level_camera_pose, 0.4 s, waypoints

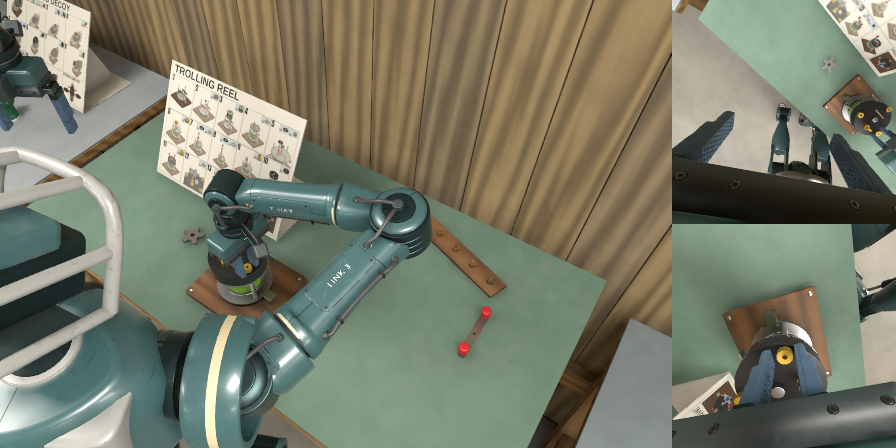R -202 842 606, 0 100 0, -63 0 -77, 25. L -536 575 724, 0 100 -1, 99 0 -11, 110. Base. Camera 990, -2 77 64, 100 3 0
R450710401500600500437500423025 L366644431500600499599500489110 B500500500

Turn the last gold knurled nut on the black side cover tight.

R450710401500600500416500446013
